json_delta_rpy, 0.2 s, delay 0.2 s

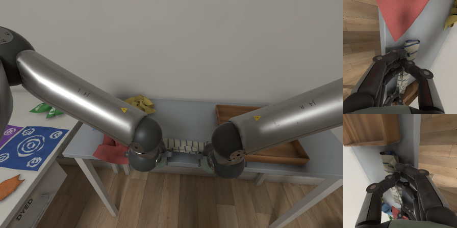R 514 -90 31, 62 5 -78, -79 5 -62, 0, tips 0 -8 144, 23 -2 144, 0 8 148, -23 -5 145. L 514 80 31, 62 -6 -79, 79 3 61, 0, tips 0 9 145, 23 5 144, 0 -7 148, -23 2 144. Base. Camera 139 8 551, 75 7 -65, 9 -100 0

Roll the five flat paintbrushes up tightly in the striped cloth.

{"right": {"position": {"x": 1.6, "y": -0.9, "z": -0.5}, "grip": 0.19, "thumb": {"thumb_x": 0.0, "thumb_y": -28.2, "thumb_z": 5.5}, "index": {"index_x": 0.0, "index_y": 27.4, "index_z": 3.1}, "middle": {"middle_x": 0.0, "middle_y": 24.7, "middle_z": 3.6}, "ring": {"ring_x": 0.0, "ring_y": 30.1, "ring_z": 4.0}}, "left": {"position": {"x": 1.7, "y": 0.9, "z": -0.2}, "grip": 0.19, "thumb": {"thumb_x": 0.0, "thumb_y": 29.4, "thumb_z": 6.0}, "index": {"index_x": 0.0, "index_y": -28.9, "index_z": 3.6}, "middle": {"middle_x": 0.0, "middle_y": -29.4, "middle_z": 3.8}, "ring": {"ring_x": 0.0, "ring_y": -26.6, "ring_z": 3.8}}}
